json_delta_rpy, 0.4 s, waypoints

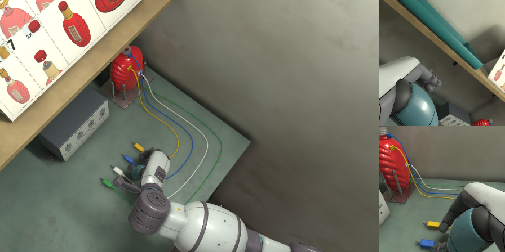R 541 -431 845, 53 -18 -83, -32 -95 0, 11, tips 22 36 154, 23 80 155, 9 54 93. L 602 3 1156, -10 -96 -27, -99 7 11, 119, tips 21 13 152, 30 -130 154, 6 -130 154. Camera 385 -58 2073, 5 -40 -91, -92 -37 12

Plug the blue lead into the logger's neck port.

{"right": {"position": {"x": 24.5, "y": -3.1, "z": -24.4}, "grip": 0.10, "thumb": {"thumb_x": 0.1, "thumb_y": -0.2, "thumb_z": 0.0}, "index": {"index_x": 0.4, "index_y": 0.6, "index_z": 0.7}, "middle": {"middle_x": -0.1, "middle_y": -0.8, "middle_z": -0.3}}, "left": {"position": {"x": 0.4, "y": -0.3, "z": -0.2}, "thumb": {"thumb_x": -0.1, "thumb_y": 0.0, "thumb_z": 0.0}}}
